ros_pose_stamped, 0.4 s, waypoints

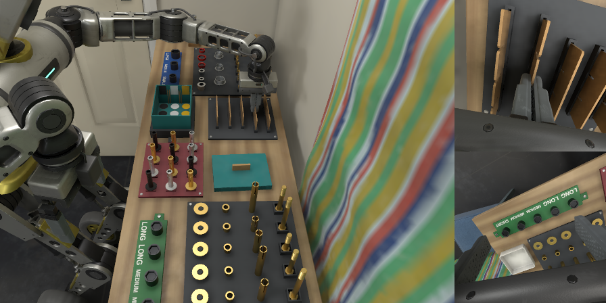R 342 -306 270, 0 0 -100, 0 100 0, 110. L 581 289 40, 0 0 -100, -98 -20 0, 2. Base. Camera 619 -617 777, -9 68 -72, 99 17 4
right_pose: {position: {x: 0.3416, y: -0.3065, z: 0.2703}, orientation: {x: 0.000, y: -1.000, z: 0.000, w: 0.000}}
right_gripper: {position: 0.1100}
left_pose: {position: {x: 0.5810, y: 0.2894, z: 0.0399}, orientation: {x: -0.775, y: 0.632, z: -0.001, w: 0.000}}
left_gripper: {position: 0.0016}
base: {forward: 0.0000, left: 0.0000, turn_left: 0.000}

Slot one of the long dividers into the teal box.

right_pose: {position: {x: 0.3422, y: -0.3066, z: 0.2703}, orientation: {x: 0.000, y: -1.000, z: 0.000, w: 0.000}}
left_pose: {position: {x: 0.5633, y: 0.2852, z: 0.0850}, orientation: {x: -0.775, y: 0.632, z: 0.003, w: 0.000}}
left_gripper: {position: 0.0000}
base: {forward: -0.0005, left: 0.0000, turn_left: 0.000}
